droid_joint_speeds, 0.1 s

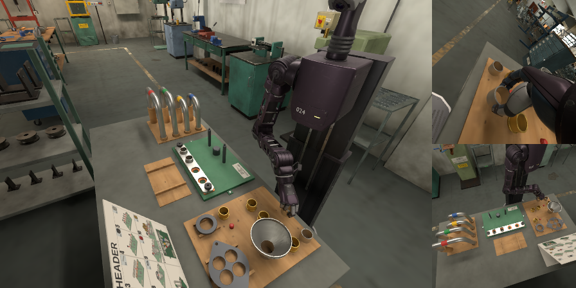R joints -5 14 -53 119 9 -68 -6, 251 86 61, 1 0 -100, 49 87 0, 36, tips 13 14 105, 20 62 105, 5 62 105, -8 34 50, -18 33 45. Torso joints 762. Base. Camera 785 266 741, -53 -60 -60, -76 65 1

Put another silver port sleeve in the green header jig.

[-0.12, 0.50, 0.44, 0.40, 0.23, 0.05, 0.15, 0.75, 0.000, 0.010, 0.000, -0.003, -0.014, -0.001, 0.000, -0.010, 0.000, 0.000, 0.000, 0.000, 0.000, 0.000, 0.000, 0.000, 0.000, 0.000, 0.00]
